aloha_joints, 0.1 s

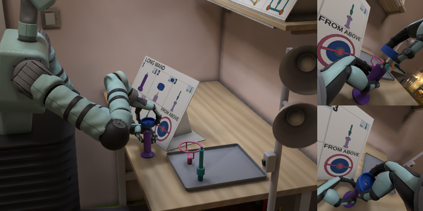R joints 56 49 -52 132 72 -126 144, 458 -123 885, 11 19 -98, 94 -35 4, 49, tips 13 9 105, 18 70 105, 4 71 105. L joints 29 17 -49 92 7 -11 108, 457 -117 804, 0 -99 -17, -100 0 0, 23, tips 13 -21 104, 18 -55 105, 2 -56 105. Torso joints 204. Base. Camera 155 -1522 1555, 22 89 -39, 97 -24 0
[0.514, 0.289, -0.863, 1.611, 0.119, -0.196, 1.879, 0.28, 0.013, -0.021, 0.104, 0.018, -0.055, 0.105, 0.002, -0.056, 0.105, 0.972, 0.847, -0.904, 2.306, 1.251, -2.204, 2.520, 0.60, 0.013, 0.009, 0.105, 0.018, 0.070, 0.105, 0.004, 0.071, 0.105, 0.204, 0.000, 0.000, 0.000]

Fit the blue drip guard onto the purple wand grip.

[0.513, 0.289, -0.865, 1.605, 0.119, -0.196, 1.878, 0.10, 0.017, -0.065, 0.079, 0.016, -0.025, 0.089, 0.004, -0.039, 0.097, 0.972, 0.847, -0.903, 2.305, 1.264, -2.205, 2.520, 0.42, 0.014, 0.025, 0.102, 0.017, 0.061, 0.104, 0.004, 0.066, 0.104, 0.204, 0.000, 0.000, 0.001]
